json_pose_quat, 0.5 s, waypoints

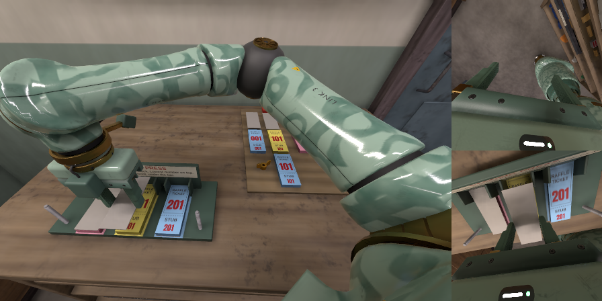R 471 -1 87, 0 -1 -100, -63 -77 1, 49. L 320 404 58, 0 0 -100, 0 -100 0, 110. Base. Head -37 41. Camera 200 -50 385, 60 -45 -66, -60 -80 0
{"right": {"position": [0.471, -0.001, 0.087], "rotation": [0.005, 0.942, -0.336, 0.002], "gripper": 0.049}, "left": {"position": [0.320, 0.404, 0.058], "rotation": [0.001, 1.000, 0.000, -0.002], "gripper": 0.110}, "base": [0.000, 0.000, 0.000], "head": [-0.643, 0.724]}

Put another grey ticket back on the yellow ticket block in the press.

{"right": {"position": [0.476, -0.006, 0.077], "rotation": [0.002, 0.942, -0.337, 0.002], "gripper": 0.044}, "left": {"rotation": [0.000, 1.000, 0.000, 0.000]}, "head": [-0.637, 0.724]}
